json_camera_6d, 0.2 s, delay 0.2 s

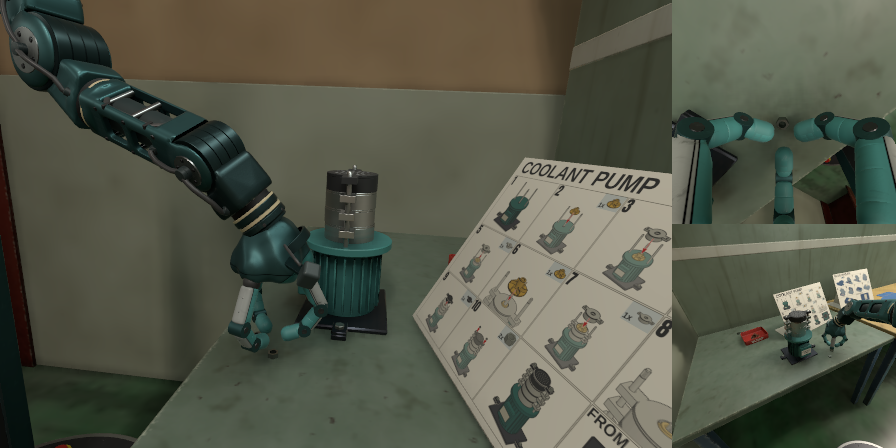R -83 150 492, -4 97 23, -100 -3 -7, 23, tips 0 -20 136, 17 10 136, -17 10 136. Base. Camera 287, 5 -97 -23
{"arm": {"position": [-0.083, 0.150, 0.492], "rotation": [0.064, 0.233, -0.970, -0.997, -0.027, -0.073], "gripper": 0.023, "thumb": [0.000, -0.020, 0.136], "index": [0.017, 0.010, 0.136], "middle": [-0.017, 0.010, 0.136]}, "base": [0.000, 0.000, 0.000]}

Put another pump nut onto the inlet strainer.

{"arm": {"position": [-0.083, 0.175, 0.499], "rotation": [0.064, 0.232, -0.971, -0.997, -0.027, -0.072], "gripper": 0.023, "thumb": [0.000, -0.019, 0.136], "index": [0.017, 0.010, 0.137], "middle": [-0.017, 0.010, 0.137]}, "base": [0.000, 0.000, 0.000]}
